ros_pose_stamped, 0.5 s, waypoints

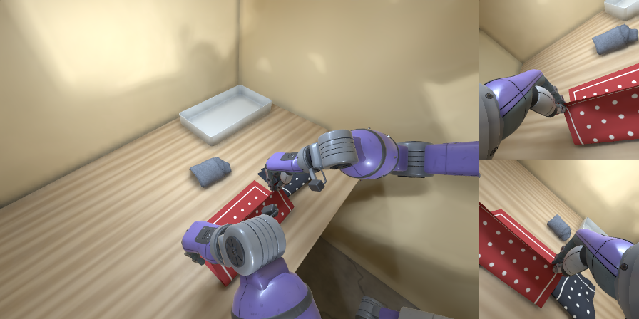R 529 -73 97, 2 -1 -100, 100 2 2, 0, tips 14 40 125, 23 50 126, 4 49 126, -13 47 121. L 560 175 94, 1 1 -100, -99 -14 -1, 0, tips 15 -41 125, 23 -50 125, 4 -47 126, -13 -47 121. Base. Camera 398 293 596, 40 -56 -72, -81 -59 2
right_pose: {position: {x: 0.5290, y: -0.0733, z: 0.0972}, orientation: {x: 0.701, y: 0.713, z: 0.005, w: 0.010}}
right_gripper: {position: 0.0000}
right_thumb: {thumb_x: 0.0142, thumb_y: 0.0398, thumb_z: 0.1251}
right_index: {index_x: 0.0225, index_y: 0.0502, index_z: 0.1255}
right_middle: {middle_x: 0.0042, middle_y: 0.0495, middle_z: 0.1264}
right_ring: {ring_x: -0.0128, ring_y: 0.0469, ring_z: 0.1211}
left_pose: {position: {x: 0.5603, y: 0.1751, z: 0.0945}, orientation: {x: -0.755, y: 0.655, z: -0.002, w: 0.006}}
left_gripper: {position: 0.0000}
left_thumb: {thumb_x: 0.0150, thumb_y: -0.0407, thumb_z: 0.1245}
left_index: {index_x: 0.0226, index_y: -0.0496, index_z: 0.1253}
left_middle: {middle_x: 0.0042, middle_y: -0.0473, middle_z: 0.1258}
left_ring: {ring_x: -0.0127, ring_y: -0.0470, ring_z: 0.1213}
base: {forward: 0.0000, left: 0.0000, turn_left: 0.000}

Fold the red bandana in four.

right_pose: {position: {x: 0.5959, y: -0.0803, z: 0.0472}, orientation: {x: 0.697, y: 0.705, z: -0.096, w: -0.091}}
right_gripper: {position: 0.0001}
right_thumb: {thumb_x: 0.0162, thumb_y: 0.0551, thumb_z: 0.1197}
right_index: {index_x: 0.0206, index_y: 0.0422, index_z: 0.1224}
right_middle: {middle_x: 0.0047, middle_y: 0.0441, middle_z: 0.1236}
left_pose: {position: {x: 0.6272, y: 0.1682, z: 0.0495}, orientation: {x: -0.750, y: 0.648, z: 0.085, w: -0.101}}
left_gripper: {position: 0.0003}
left_thumb: {thumb_x: 0.0158, thumb_y: -0.0537, thumb_z: 0.1198}
left_index: {index_x: 0.0206, index_y: -0.0413, index_z: 0.1218}
left_middle: {middle_x: 0.0045, middle_y: -0.0433, middle_z: 0.1238}
base: {forward: -0.0003, left: 0.0003, turn_left: 0.000}
